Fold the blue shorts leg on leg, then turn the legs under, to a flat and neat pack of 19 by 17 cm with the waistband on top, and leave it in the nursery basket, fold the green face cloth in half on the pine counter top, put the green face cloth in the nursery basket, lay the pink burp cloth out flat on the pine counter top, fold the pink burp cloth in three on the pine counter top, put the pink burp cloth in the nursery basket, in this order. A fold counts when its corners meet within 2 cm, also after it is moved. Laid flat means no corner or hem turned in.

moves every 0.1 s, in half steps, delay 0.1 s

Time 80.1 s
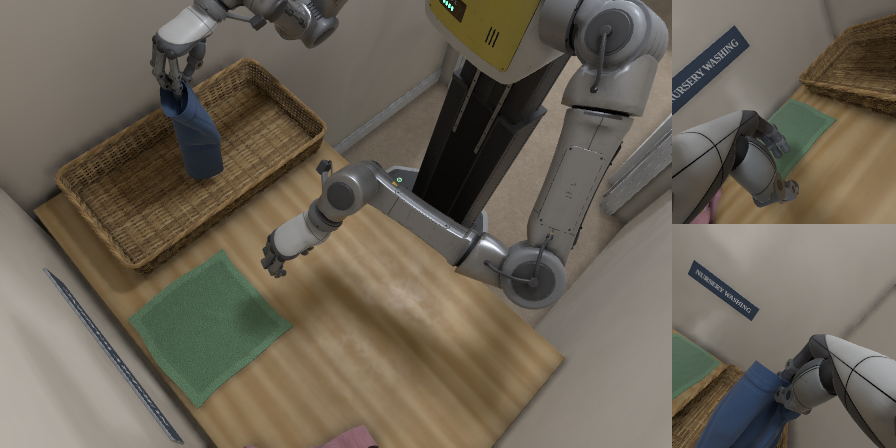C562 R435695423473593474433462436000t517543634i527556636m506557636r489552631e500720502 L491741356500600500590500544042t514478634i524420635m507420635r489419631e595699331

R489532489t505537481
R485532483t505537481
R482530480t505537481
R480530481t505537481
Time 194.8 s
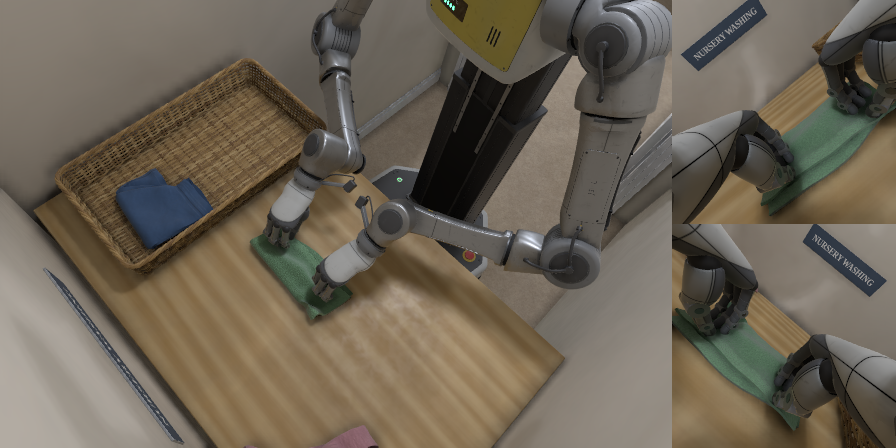C562 R487771379488598485439481423007t517539634i525562635m506563635r489563631e514726495 L511771352484598489580519558005t517459634i524438636m506438636r489437631e623716348

R498502501502500499500t499494500i500504500m500504500r500504500 L500500500t499508501i501496500m500496500r500497500
R498502499501500498500t498490500i500508500m500508500r500508500 L498500499499500498500t498513501i501491500m500493500r500493500
R495502497501500498500t498485500i500510500m500510500r500510500 L495500497501500498500t497517500i501486499m500490499r500490500
R495500497503500497500t497481500i500511500m500511500r500511500 L495500495503500495500t497521500i500482500m500487500r500489500
R495500497t497479500i500509500m500509500r500508500 L496500495t496522500i500481500m500486500r500491500
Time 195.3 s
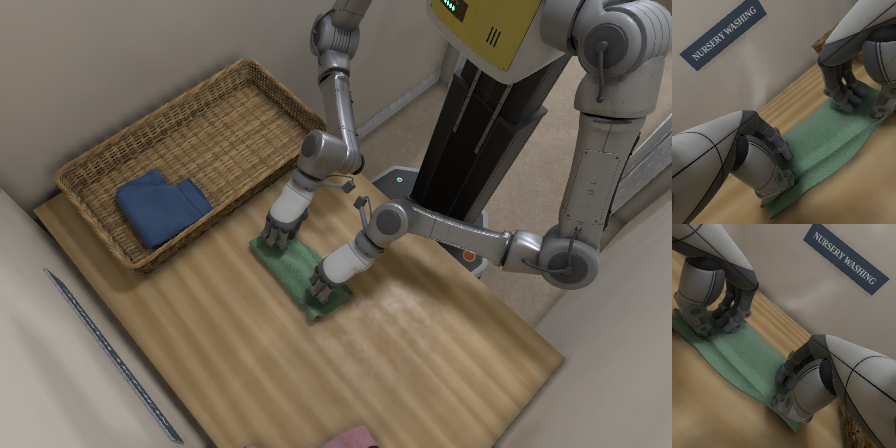C562 R487771379489598486439482423020t516534633i525570635m507570635r489571631e513726494 L510771351485598490580518558018t516466633i525433634m506432635r489430631e622716347

R497502497504500499500t497482500m500505500 L497500497501500498500t497519500i499488500m500493501
R496502499504500499500t498486500 L497502497501500498500i500500501m500499500
R496502499t498488501 L496502495501500496500t499501501i500501501m500501500r500501500
R496502499503500497500t500503501i500498500m500499500r500497500 L498502494501500496500t501487500i500506500m500502499
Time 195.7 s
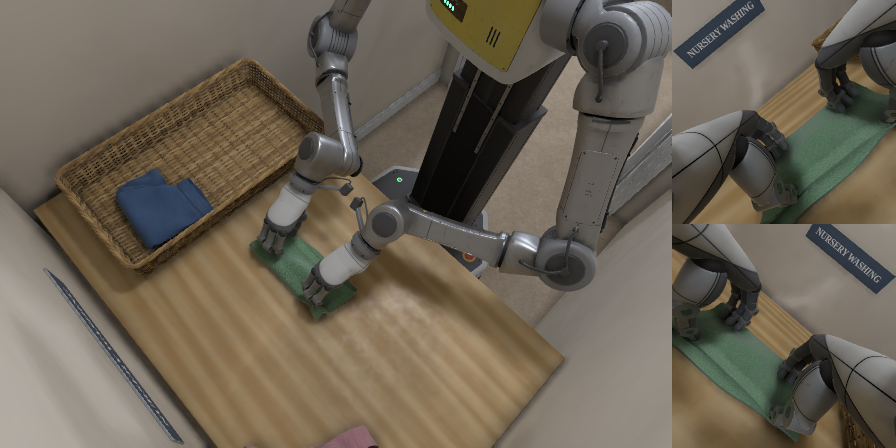C562 R486771377491599488439485422041t514520632i525578635m507578635r488579631e512725491 L508770351487599491580515558049t513482633i525415635m506420636r489421631e620715346

R495502497t501514500i500494500m500497500r500495500 L498502494501500498500t502479498i499507499m500504499
R495502495504500499500t502521497i499491498m500496499 L496502493501500498500t502480497i499508499e489492489
R495502495t501516497r500497500 L495500495501500498500t501487497i500506499m500504499r500502500
R498500499502500499500t500507499i500496499m500497500r500496500 L495498497t499496500i500503500m500503500r500504500
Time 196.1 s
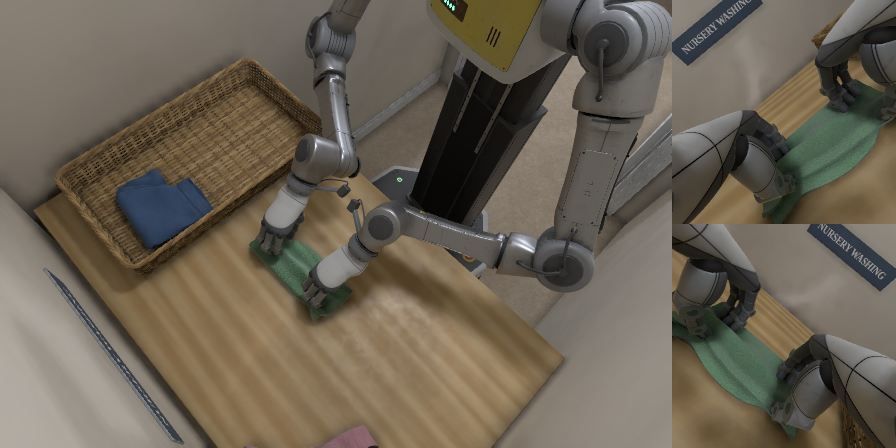C562 R485771376492599490439488422027t515530632i525573635m507575634r489574631e510724489 L508771350490599493580512558026t516465632i524423635m506424634r489423631e618714345

Rt498497502i500500501m500499501 Lt499502501i501500500r500504500
R501498502t498495502i500501501r500497500 Lt498505502r500503500
R501500502m500499501r500497500 Li500499501r500503500
Rt499497501r500497500 Lt499505502i500498501
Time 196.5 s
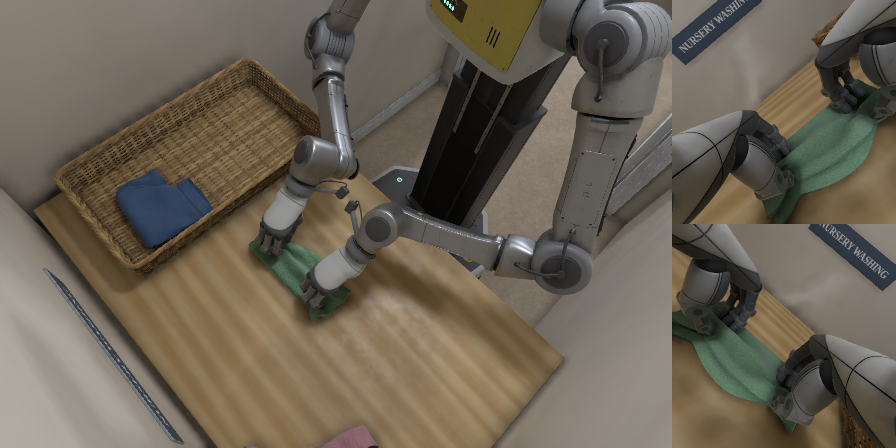C562 R485771376492599491439488422021t516534633i524570634m507573635r489570631e510724489 L507771349490599493580512558021t517463632i525425634m506427634r489427631e617714344

hold
Rt499497501r500498500 Lm500501501r500501500
Ri501501501
L503500503t499502500
R504502505t499496501i500503501m500502500r500504500 L505500505t499505501m500498500r500497500
R507502509t499493500i500506500m500505500r500509500 L508500506t498509501i500499500m500496500r500494500
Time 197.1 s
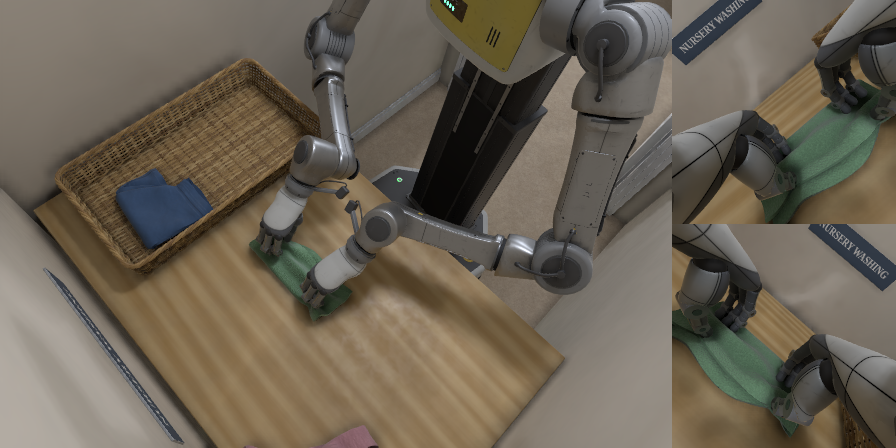C562 R485771376492599491439488422024t515531634i525571635m507572635r489567631e510724489 L507771349490599493580512558025t516466633i525423635m506427635r489430631e618714344

R507502510t499492500i500507500m500506500r500511500 L510500507t498510501m500495500r500492500
R507502510t499493500i500506500 L510500507t499509500i500499500r500495500
R507500509t499494501m500502500 L510500507t499508500
R506498507t499495501i500503501m500501500 L508498506t499507500
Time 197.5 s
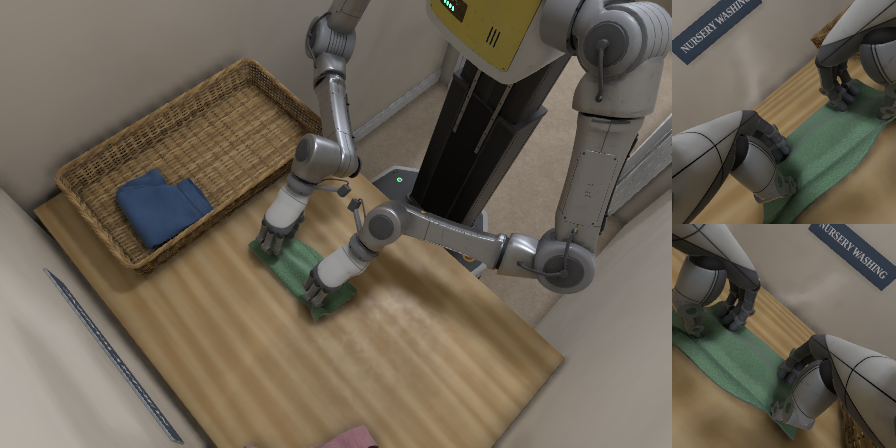C562 R486771377492599491439488422036t515526633i525577635m507578635r489578631e511725490 L509771350490599493580512558034t515473634i525422635m506422635r489422631e619714345

R504492505 L505490505t499506501
R501484504501500498500e487494499 L503484503t499506501
R501478502i500499500m500499500e484494496 L501480502501500498500
R501476502t500501500i500498499e486494495 L498478501t500499500
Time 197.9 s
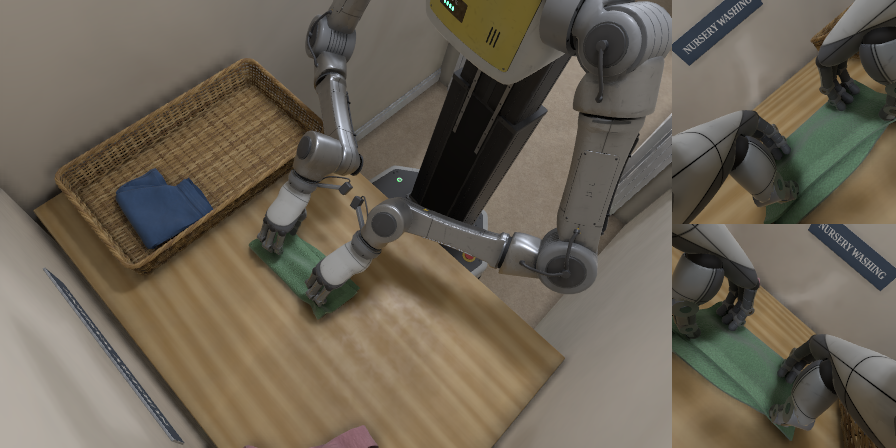C562 R487769378493599491439489422042t514522634i525580636m507579635r489579631e510724491 L510769351491599493580512558041t514479634i525422635m506422635r489422631e620714345

R499478502502500499500 L498476501501500498500t501497500
R496478501503500497500t500502500i500499500 L498476501501500498500t501496500
R491480496505500496500 L495478497503500495500
R485480492505500496500 L491480490505500495500
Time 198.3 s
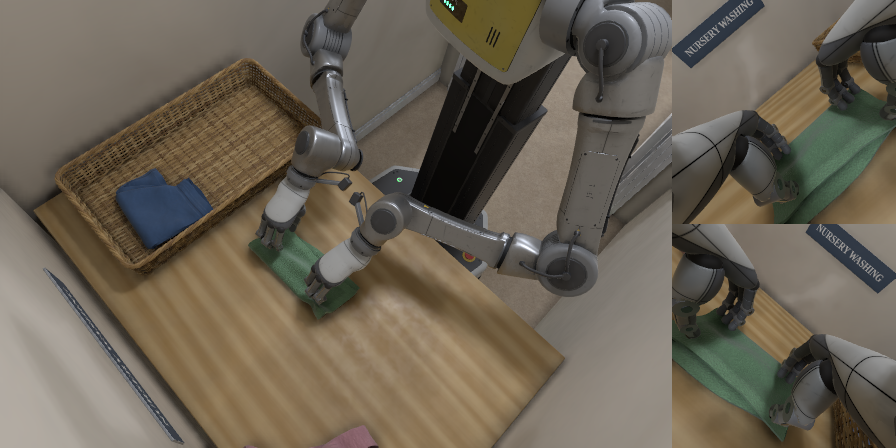C562 R486765378495600493438491422040t514522634i525578635m507579635r489579631e508723490 L510765351493600495581509558040t514478634i525422635m506422635r489422631e619712343

R480482489507500494500 L485482483504500493500
R475484486507500494500 L483484482504500493500
R473490485507500494500 L481488483504500493500
R475494486507500494500 L483494482504500493500e469482479
